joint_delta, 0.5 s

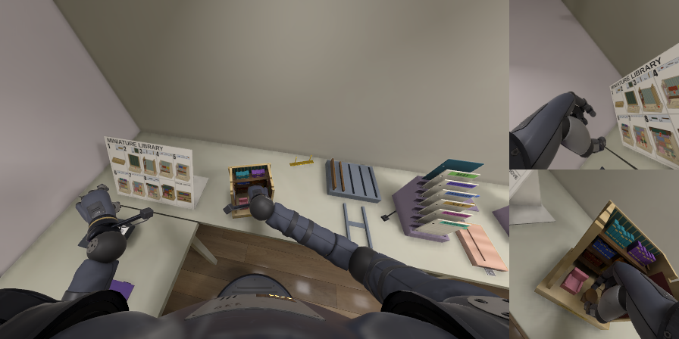R joints 22 15 -61 104 -7 -79 57, 452 5 70, 4 -1 -100, 99 12 4, 13, tips 15 27 124, 15 65 126, 6 44 67, -10 41 59, -21 41 53. L joints -34 24 16 129 -42 -46 70, 400 478 220, 54 45 -71, -54 -45 -71, 28, tips 14 -18 124, 15 -76 126, 6 -44 74, -10 -40 66, -21 -39 60. Torso joints 798. Base. Head 0 52. Camera 125 0 722, 61 0 -79, 0 -100 0

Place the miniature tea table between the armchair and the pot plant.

R503505513491530515493487t500505499i501495499m500500500r499500501l501499501 L500500500500501500500499t500500500i500500500m500500500r500500500l500500500 B500500500
